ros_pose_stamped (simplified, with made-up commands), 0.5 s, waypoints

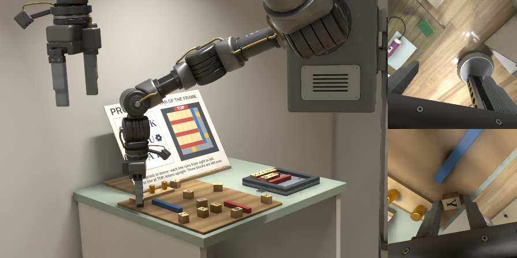R 620 -221 36, 1 0 -100, -31 95 -1, 38. L 461 469 456, 0 0 -100, 0 -100 0, 110. Camera -31 1496 621, 26 -94 -21, -97 -26 -4
right_pose: {position: {x: 0.6203, y: -0.2208, z: 0.0358}, orientation: {x: -0.158, y: 0.987, z: -0.003, w: 0.005}}
right_gripper: {position: 0.0378}
left_pose: {position: {x: 0.4612, y: 0.4693, z: 0.4564}, orientation: {x: 1.000, y: 0.000, z: 0.000, w: 0.000}}
left_gripper: {position: 0.1100}

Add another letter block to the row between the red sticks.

right_pose: {position: {x: 0.6205, y: -0.2209, z: 0.0359}, orientation: {x: -0.158, y: 0.987, z: -0.003, w: 0.005}}
right_gripper: {position: 0.0000}
left_pose: {position: {x: 0.4613, y: 0.4693, z: 0.4564}, orientation: {x: 1.000, y: 0.000, z: 0.000, w: 0.000}}
